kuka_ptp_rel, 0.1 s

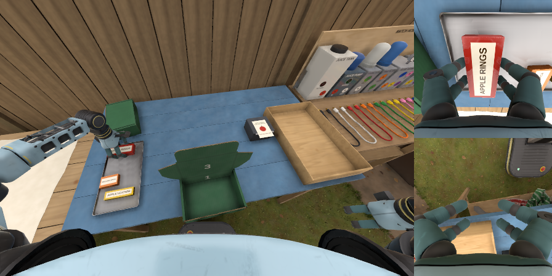R joints 64 136 -96 135 86 -60 -91, 171 -479 941, 0 0 -100, 0 100 0, 44, tips 19 -30 114, 19 30 115, -19 31 115, -19 -31 114. L joints 55 66 -74 82 78 -72 27, 473 425 852, 0 0 -100, -98 -19 0, 49, tips 19 32 131, 19 -33 131, -19 -33 131, -19 32 131. Torso joints 754. Base. Head 0 54. Camera 125 0 1445, 58 0 -81, 0 -100 0

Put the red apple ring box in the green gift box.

L: PTP_REL {A1 0.92, A2 1.32, A3 0.91, A4 2.30, A5 0.46, A6 -1.90, A7 -1.21}
L: GRIP(34.6)
